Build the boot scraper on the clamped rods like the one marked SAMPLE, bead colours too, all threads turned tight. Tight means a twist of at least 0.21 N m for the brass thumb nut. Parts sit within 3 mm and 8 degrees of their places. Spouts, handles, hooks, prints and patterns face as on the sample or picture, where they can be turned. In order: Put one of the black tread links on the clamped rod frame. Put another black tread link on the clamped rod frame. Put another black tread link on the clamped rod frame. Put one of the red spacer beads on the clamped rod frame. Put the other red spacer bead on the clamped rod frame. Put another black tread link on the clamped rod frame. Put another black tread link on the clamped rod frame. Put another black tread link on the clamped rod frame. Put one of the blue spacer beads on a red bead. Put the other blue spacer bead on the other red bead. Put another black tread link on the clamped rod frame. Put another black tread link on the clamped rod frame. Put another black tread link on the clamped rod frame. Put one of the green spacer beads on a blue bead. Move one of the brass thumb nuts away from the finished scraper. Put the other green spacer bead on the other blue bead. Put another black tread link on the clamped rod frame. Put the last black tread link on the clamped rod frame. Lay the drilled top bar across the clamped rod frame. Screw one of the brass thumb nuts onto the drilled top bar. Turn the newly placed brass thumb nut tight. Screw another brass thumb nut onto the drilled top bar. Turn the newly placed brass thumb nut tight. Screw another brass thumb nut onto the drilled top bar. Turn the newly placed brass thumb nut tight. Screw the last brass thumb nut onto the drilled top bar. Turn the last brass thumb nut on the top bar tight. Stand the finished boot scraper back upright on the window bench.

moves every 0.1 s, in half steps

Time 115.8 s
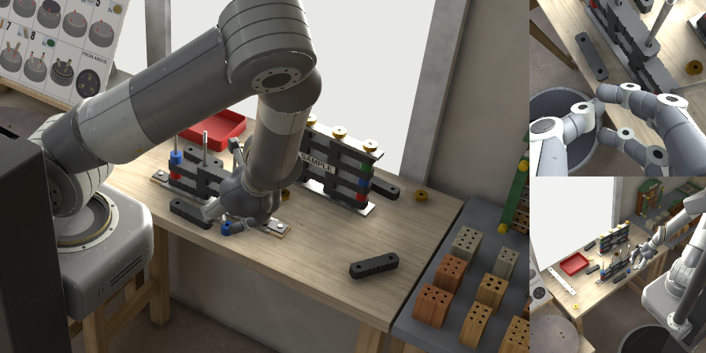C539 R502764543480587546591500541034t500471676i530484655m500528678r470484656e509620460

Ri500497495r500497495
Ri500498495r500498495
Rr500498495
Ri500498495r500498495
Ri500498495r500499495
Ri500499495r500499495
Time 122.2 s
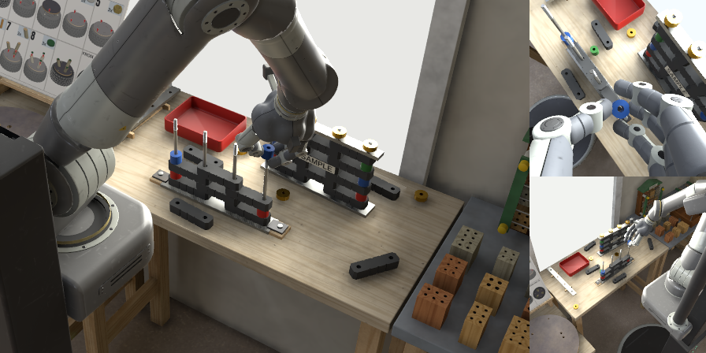C539 R516733557483587546594500534018t500482675i530504676m500523679r470505676e491604463

R500512500
R500508500
hold
hold
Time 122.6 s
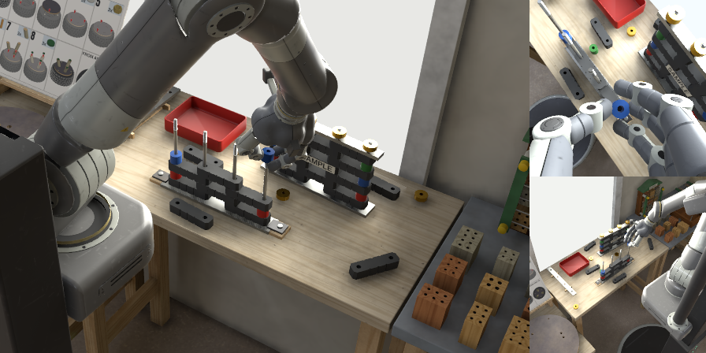C539 R516734557483587546594500534018t500482675i530504676m500523679r470505676e492605464

hold
R500526500
R498550501497500500500
R500554503486500495500e523510545
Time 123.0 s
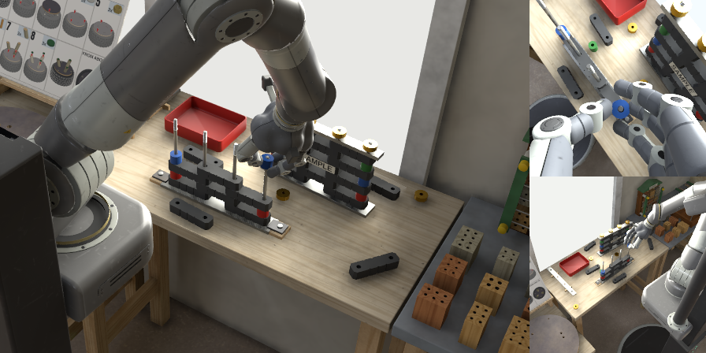C539 R516740557483587546594501534018t500482675i530504676m500523679r470505676e496607465

R498548504476500491500e503494575
R498542504472500488500e492490590
R498540504472500488500e488492593
R500540503472500488500e488498593
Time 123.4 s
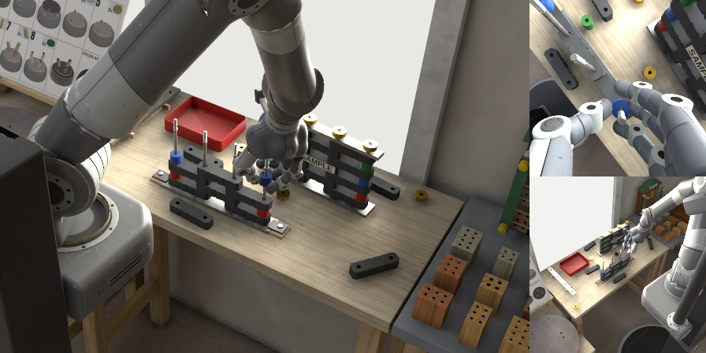C539 R516750557489595528594500534018t500482675i530504676m500523679r470505676e496607483

R498542504472500488500e490504591
R498538504473500490500e489508583
R500528503480500493500e485506571
R501516502488500494500t500507498m500487496
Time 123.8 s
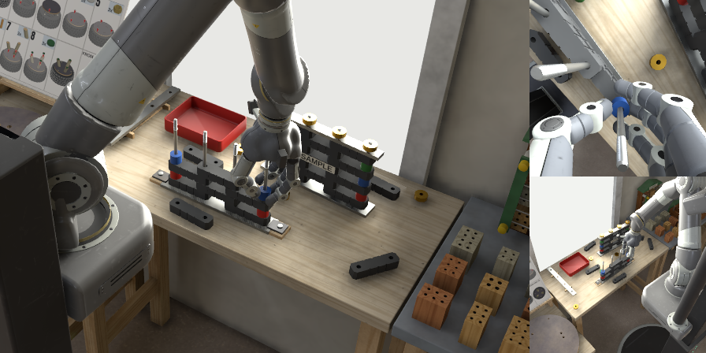C539 R516759557496599510594501534018t500482675i530504676m500523679r470505676e495608500

hold
R500500500
hold
hold
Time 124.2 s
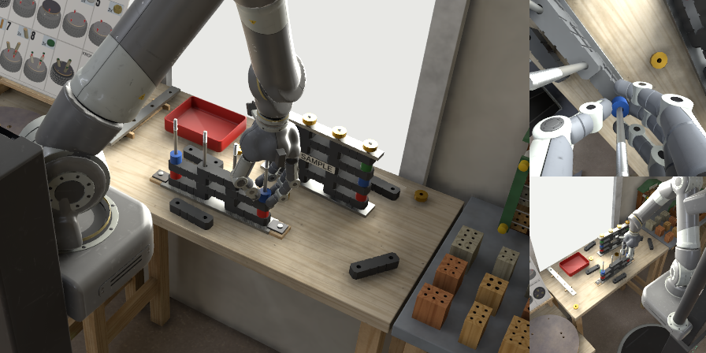C539 R516760557497600508594500534018t500481675i530504676m500522679r470505676e494608502

Rt500504499m500493498
Rt500499500m500499500
Rt500498500i500502500m500501500r500502500
Rt500497500i500503500m500503500r500503500
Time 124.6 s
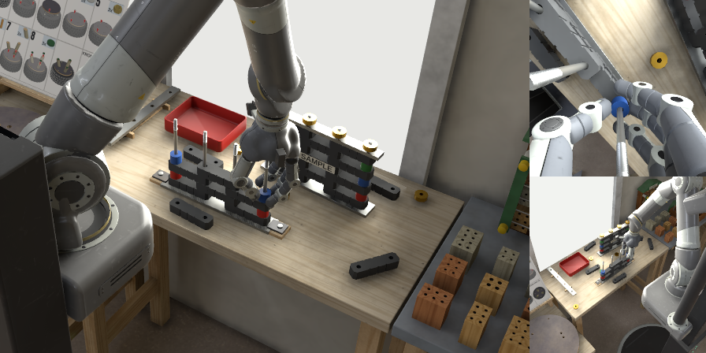C539 R516760557497600508594500534021t500480676i530504675m500524679r470505676e494608502

Rt500497499i500505500m500504499r500505500
Rt500492500i500514501m500507499r500514501
Rt500488500i500518501m500509499r500518501
Rt500491501i500519502m500505500r500518502
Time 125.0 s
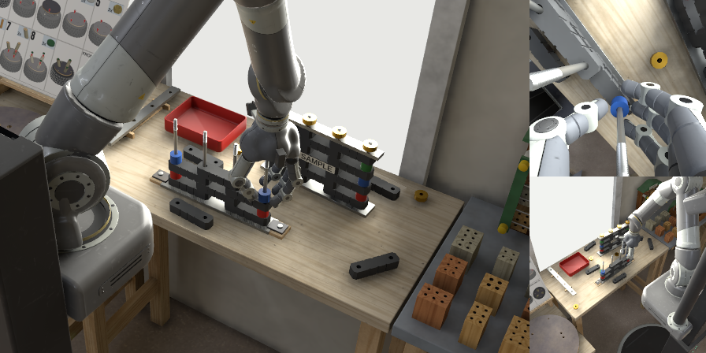C539 R516760557497600508594500534034t500473675i530516676m500530678r470517676e494608502

Ri500513502m500500499r500512502
Ri500508501m500498500r500507501
R500480500
R500444500
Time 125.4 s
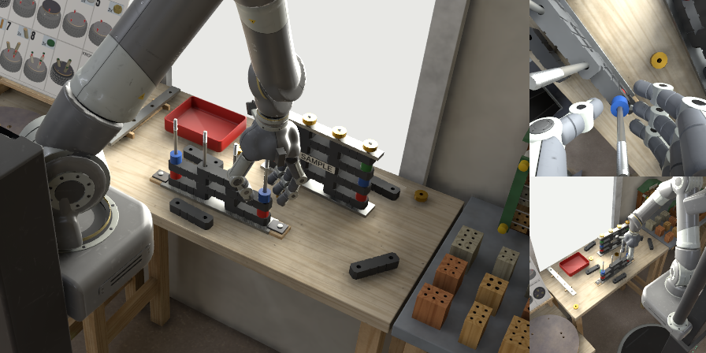C539 R516758558497600508594500534039t500468676i530529678m500531678r470529678e493607502

R500412497
R500392497
R514388492
R536394481
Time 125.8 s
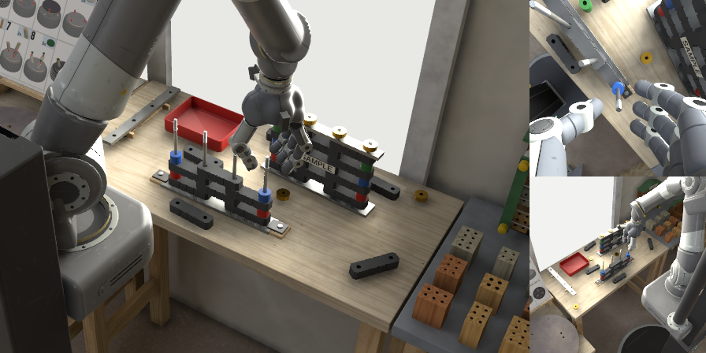C539 R517736557498600508594499534039t500468676i530530678m500530678r470530678e479597492

R562414467
R587442456
R603466447498510501500
R607480444498526501500e539516482
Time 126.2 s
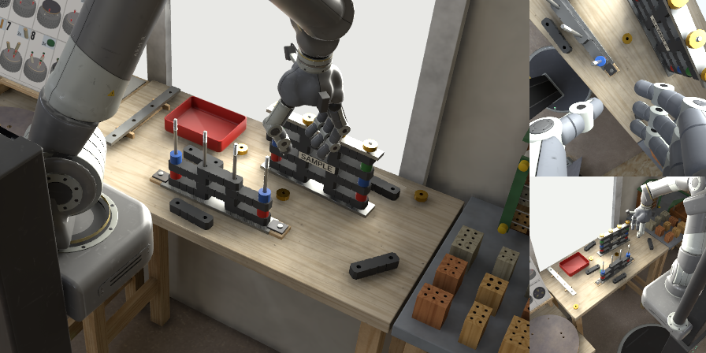C539 R534721547498600508595500531039t500468676i530530678m500530678r470530678e477596486

R607486444497542500500e541518485
R606486445496556498500
R604498446496566498500
R598518448496572501500
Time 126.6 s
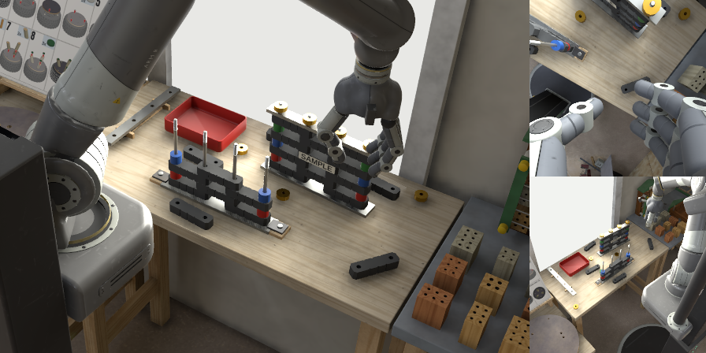C539 R558719535500600506600500491039t500468676i530530678m500530678r470530678e486600484

R583550457496576501500
R554586473494578499500
R526610488494578499500
R506620498497574500500e549546536
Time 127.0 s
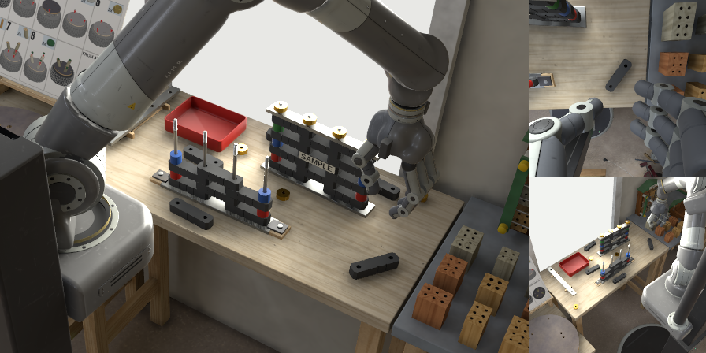C539 R571736528501600502577501436039t500468676i530530678m500530678r470530678e499609490

R498618501497566500500e546548536
R498610501497554500500
R498594504499540498500
R497574502500524500500
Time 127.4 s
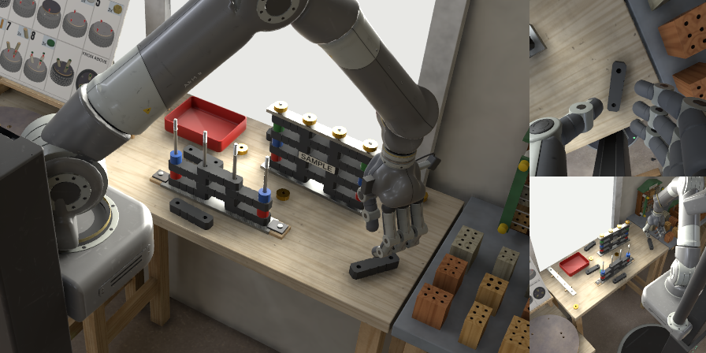C539 R571760528500600500544500410039t500468676i530530678m500530678r470530678e509620498

R497546500500512500500
R500518500
hold
R498498501
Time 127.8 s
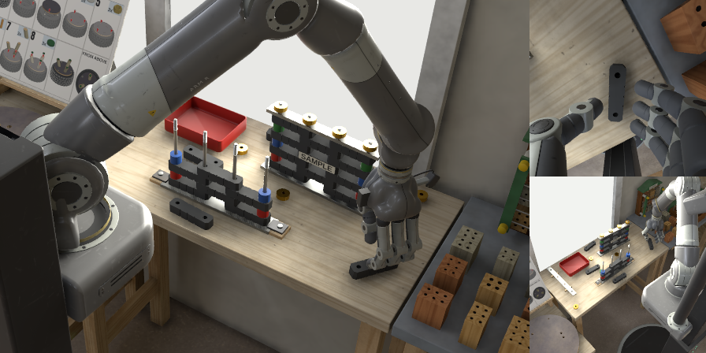C539 R571766528500600500539500408039t500468676i530530678m500530678r470530678e511624500

hold
R500510500
R498528501
R498538501502498499500
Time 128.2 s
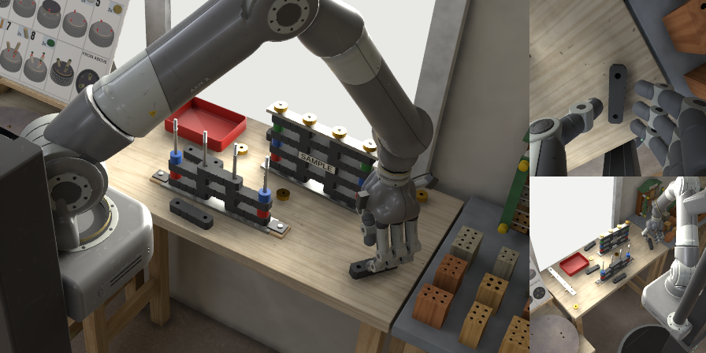C539 R571769528500600500539500408039t500468676i530530678m500530678r470530678e512625500

R498540501
R500532500
R500524500
R500512500
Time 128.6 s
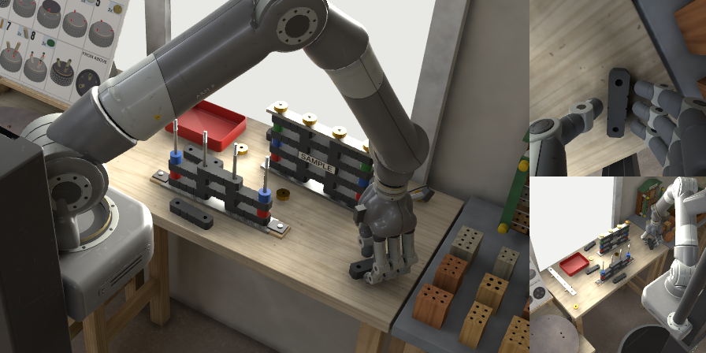C539 R571776528501600500540500408039t500468676i530530678m500530678r470530678e515630501

hold
R500500500
hold
hold
Rt500509500i500492500m500491500r500492500
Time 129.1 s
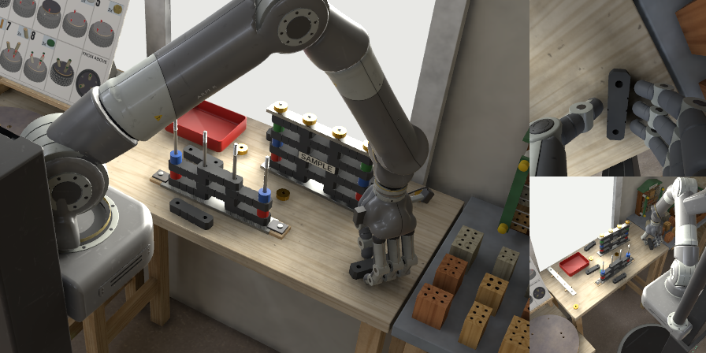C539 R571777528501600500540500408039t500468676i530530678m500530678r470530678e515630501

Rt500503499i500499500m500498500r500499500
Rt500510497i500496499m500495498r500495499
Rt500505500i500496500m500495500r500496500
Ri500496500m500496500
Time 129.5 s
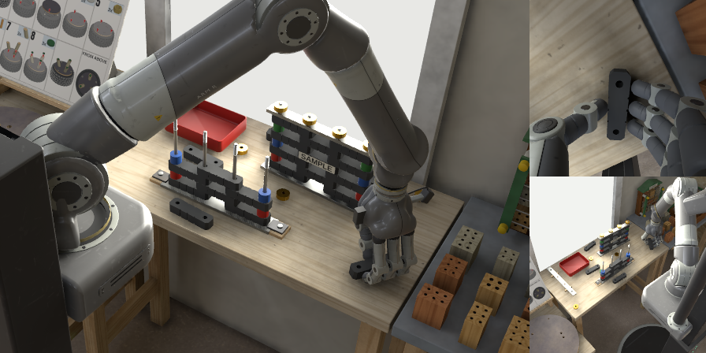C539 R571777528501600500540500408025t500476675i530525677m500524677r470524677e515630501

Rt500499501i500497501m500497501r500497501
Rt500497500i500496500m500501500r500496500
Rt500501500i500499500m500499500r500499500
Rt500511497i500497499m500495499r500496499
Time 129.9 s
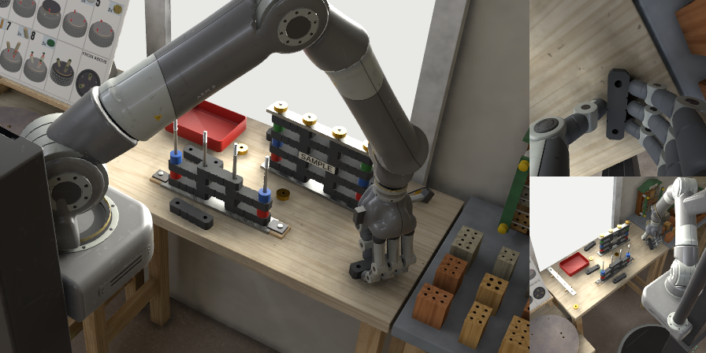C539 R571777528501600500540500408025t500474676i530522678m500523678r470521678e515630501

Rt500520493i500494497m500490497r500493497
Rt500523491i500490497m500489496r500490496
Rt500519492
R500480500500498500500t500517493r500490497
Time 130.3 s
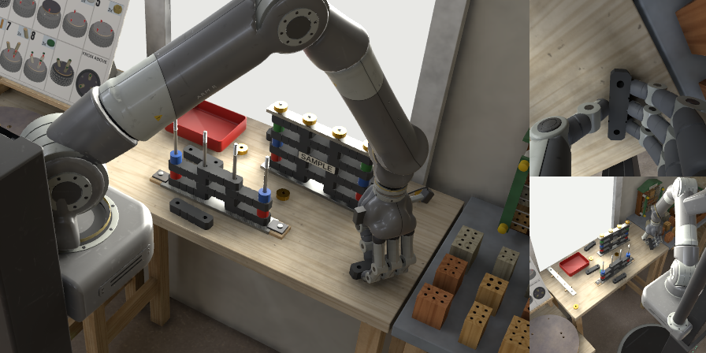C539 R571777528501600500540500408020t500479675i530522678m500521678r470521678e515630501

R500446500500494500500t500516494i500491497m500490497r500491497e481466484
R497412500500484500500t500515494e467448475
R497390500498472501500i500492497m500491497e454440471
R489384505498462501500r500492497e448438473
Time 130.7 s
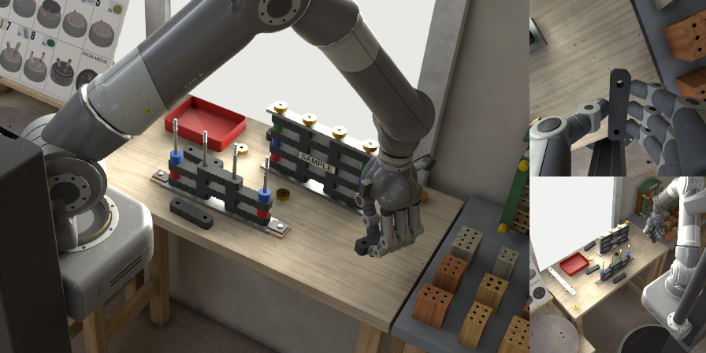C539 R571756528501600500554500416020t500478675i530522678m500521678r470521678e508620497

R476386515497454500500t500514495e442438475
R452402525497448500500e437442482
R425426540498444501500
R409448552500440500500i500492498r500492498
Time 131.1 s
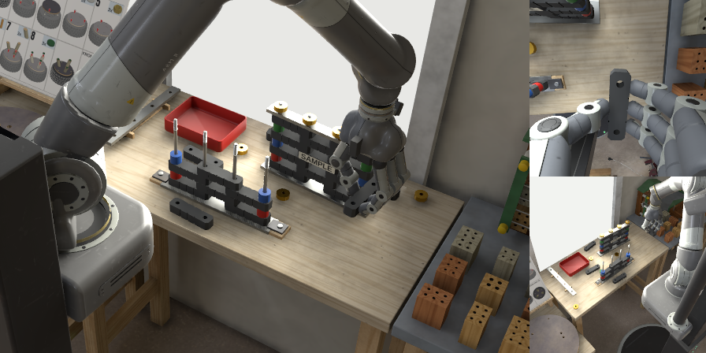C539 R558737535502600500583498444020t500478675i530522678m500521678r470521678e494606493

R400466556500438500500
R395474557498436501500
R397476556497434500500
R398476557500434500500
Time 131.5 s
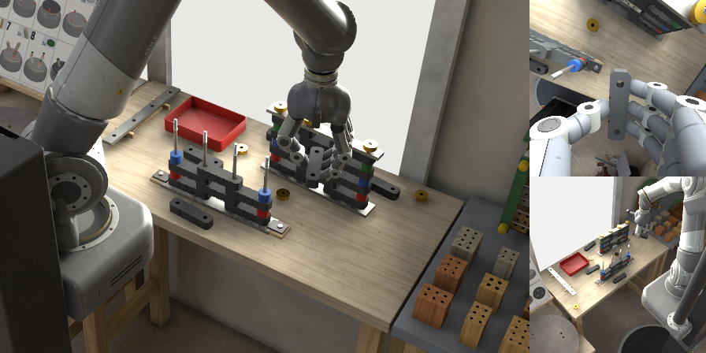C539 R535731548504600500600496492020t500478675i530522678m500521678r470521678e481599493

R395476557500434500500e458480496
R397476556500434500500t500513496i500493498m500492498
R400476556500436500500
R398476557501438502500
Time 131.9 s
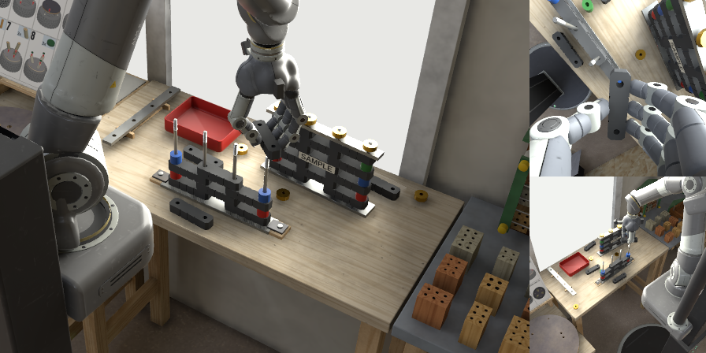C539 R512725561504600502591495542020t500478676i530522678m500521678r470521678e470594493

R396476558501442502500r500493498
R397476556500446500500t500512496
R398478557500448500500t500511496i500494498m500493498
R403492554501454502500r500494498
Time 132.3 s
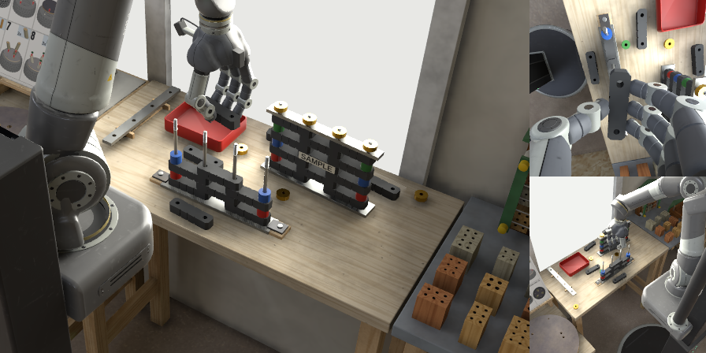C539 R489720573504600504566495575020t500478676i530522678m500522678r470521678e463592495

R414516548501462502500
R437536536501472502500t500510496e531516532
R465548520501484502500
R488540507501492502500
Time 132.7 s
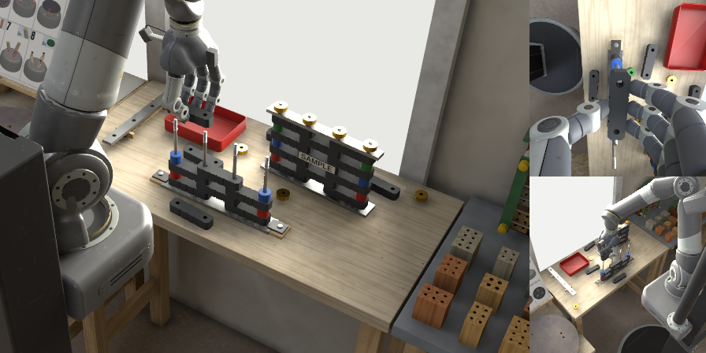C539 R477729580503600504551495586020t500478676i530522678m500522678r470521678e467595501

R497520500
hold
R500498500
Rt500512496
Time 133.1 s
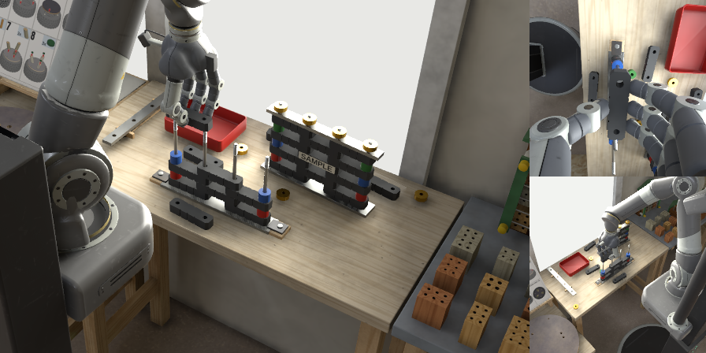C539 R477730580502600505550495586020t500478675i530522678m500522678r470521678e468595502

hold
R500502500
R504508502498498501500
R505512504497498502500
R504514502
